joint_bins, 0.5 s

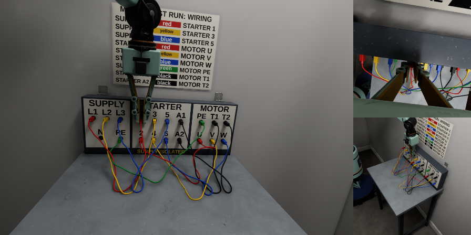R joints 27 30 102 9 43 -57, 736 -312 168, 13 6 -99, 41 -91 0, 12. Torso joints 32. Base. Camera 155 -617 337, 93 27 -24, 29 -95 7

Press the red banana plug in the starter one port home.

128 128 127 128 128 128 0 128 128 128 128
